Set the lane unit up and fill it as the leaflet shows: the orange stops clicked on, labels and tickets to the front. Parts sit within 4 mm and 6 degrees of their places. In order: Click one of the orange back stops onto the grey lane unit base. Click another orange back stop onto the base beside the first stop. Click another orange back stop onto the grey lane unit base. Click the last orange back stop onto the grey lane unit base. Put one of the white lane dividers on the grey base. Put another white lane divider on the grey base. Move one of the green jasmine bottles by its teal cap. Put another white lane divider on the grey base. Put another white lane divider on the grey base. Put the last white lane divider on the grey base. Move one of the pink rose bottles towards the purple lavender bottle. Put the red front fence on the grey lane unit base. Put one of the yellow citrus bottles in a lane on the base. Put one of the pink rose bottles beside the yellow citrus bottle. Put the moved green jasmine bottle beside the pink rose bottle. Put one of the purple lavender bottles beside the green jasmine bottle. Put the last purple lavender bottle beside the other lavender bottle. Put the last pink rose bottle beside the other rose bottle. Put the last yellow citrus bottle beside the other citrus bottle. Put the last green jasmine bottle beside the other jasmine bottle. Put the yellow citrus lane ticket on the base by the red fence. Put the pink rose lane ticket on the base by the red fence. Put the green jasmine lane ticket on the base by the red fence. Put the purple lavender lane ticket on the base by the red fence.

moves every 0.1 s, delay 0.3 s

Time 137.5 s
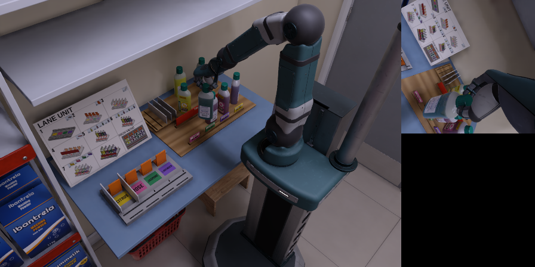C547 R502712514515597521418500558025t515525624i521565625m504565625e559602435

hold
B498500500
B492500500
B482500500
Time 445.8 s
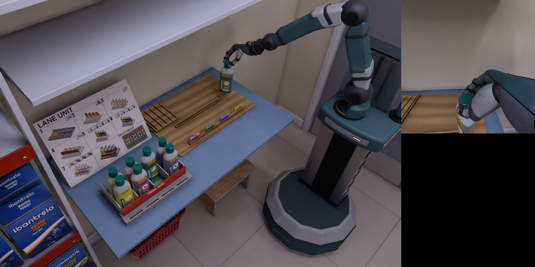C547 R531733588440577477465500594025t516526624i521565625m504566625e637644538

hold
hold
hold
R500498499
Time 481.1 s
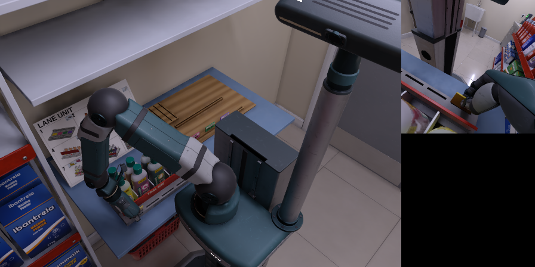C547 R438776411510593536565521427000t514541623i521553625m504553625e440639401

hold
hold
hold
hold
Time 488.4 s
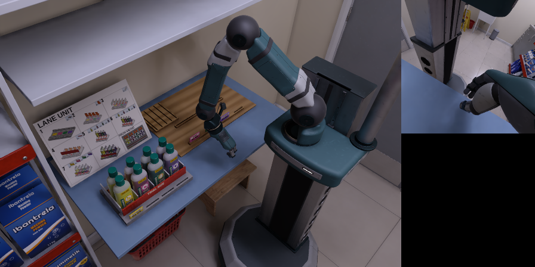C547 R525767481504593537565526428019t514537625i521571625m504571625e528627472

R466488527494498495500t502508496i500493498m500497499
R455494534492496495500t501497500i500494500m500494500
R450503537492496495500i500496500m500495500
R450512538493498495500i500498501m500496500
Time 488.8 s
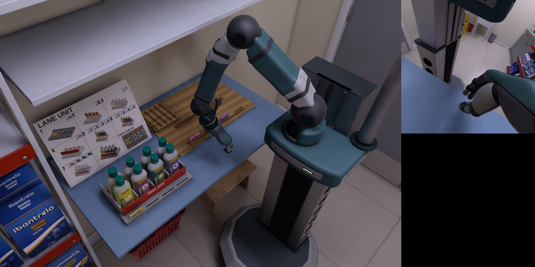C547 R520764485507594534566521428018t515535624i521568625m504569626e528628473

R454519537494500494500t500502499i500498499
R460523534494501493500t501512496i500493497m500497498
R471522525496501494500t500503499i500498499m500499499
R483518515498501496500t500506498i500496499m500497499
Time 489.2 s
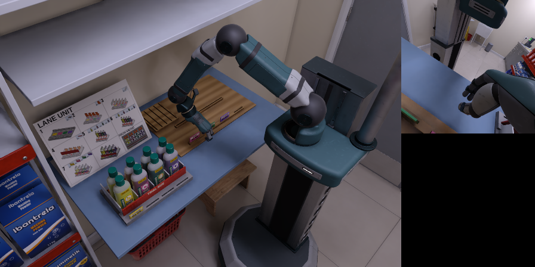C547 R501766501513596523570507429016t515533624i521563625m504564625e521640483

R492510506t501508497i499494498m500496499
R498504501500500500500t501511496i499492498
Rt501507498i500495499
Rt499487504i501506503m500503502
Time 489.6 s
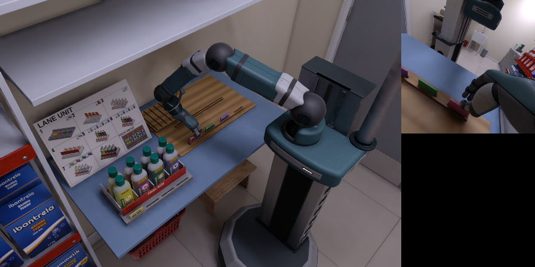C547 R491773510522596517569497427004t516540622i521558624m504561624e514661490

Rm500503502
hold
hold
R501507500t500505500i500495500m500496500
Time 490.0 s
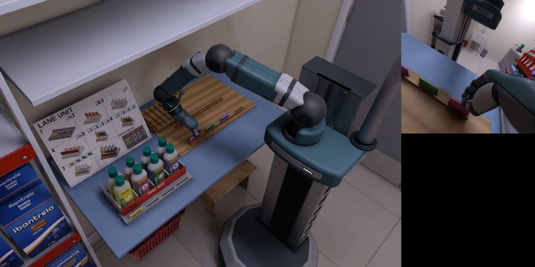C547 R491774510521596517569498427004t516540622i521558624m504560624e514663491

R502514501501501500500t500505500
R502518502t500505500i500494500m500495500
R501515502t500504500i500494500m500495500
R501509501500500500500i500494500m500495500
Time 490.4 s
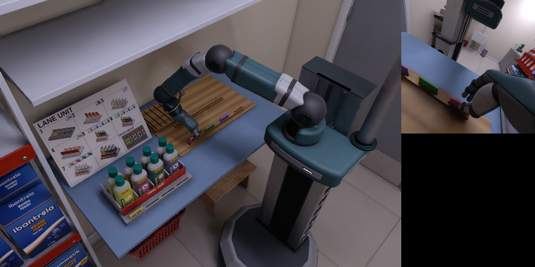C547 R491776510521596517569498427010t515535624i521559626m504560625e513663491

R501503500t499500500i500497499m500495500
Rt501507498i499493497m500498499
Rt503525489i498483491m501494496
Rt506540477i497476486m501490493
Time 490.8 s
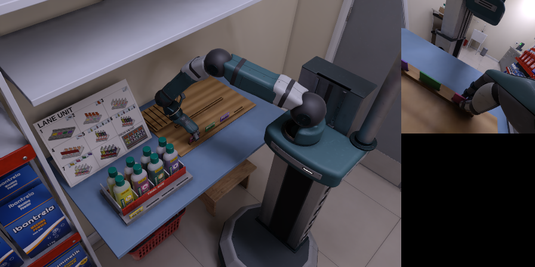C547 R491781511522596517568498426001t515538625i522554627m504554625e513668492

Rt507544473i498473483m501488493
Rt507541475i499471483
R500499500m500487493
R500495500
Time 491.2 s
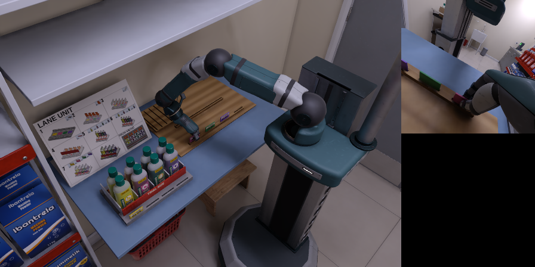C547 R491781511522596517568498426000t515540623i520552626m505553624e513668492

R500489500
R500482499
R500476499
R500468499
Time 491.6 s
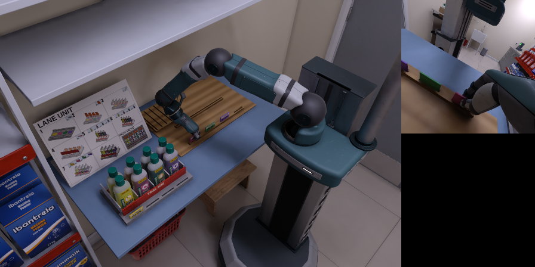C547 R492780511522596517568498426000t516540623i521552626m507553624e513667492

R503464497500500498500
R516474487498501492500
R531488477496501487500
R545501471497500491500
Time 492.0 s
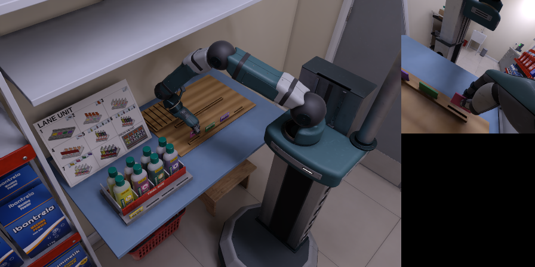C547 R492769511521596517568498426000t516540623i521552626m507553624e515660491

R554506471499498501500
R563506472503498514500
R565505473507498522500m498486492
R558502473508499519500
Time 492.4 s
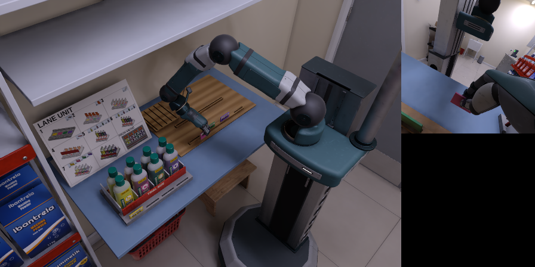C547 R506765501532594514567488427000t516540623i521552626m507553624e517652488

R545500474507501510500
R526499484504501504500
hold
R502500501
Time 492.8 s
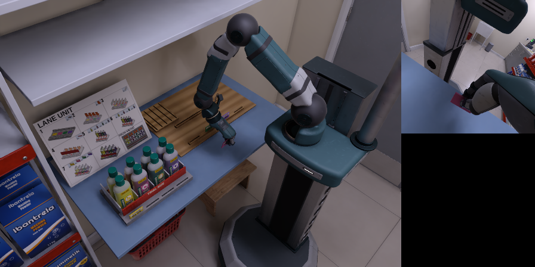C547 R529766490508597524569512428000t516540623i521552626m507553624e529631483

hold
hold
R500500500500500499500
hold
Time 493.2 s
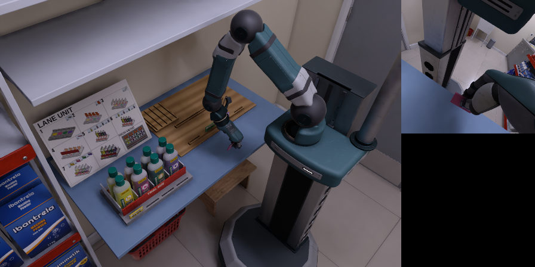C547 R534766487506596526568515428000t516540623i521552626m507553624e532628480

hold
R499500500
B505500500
Rt507540475m498485491 B513500500
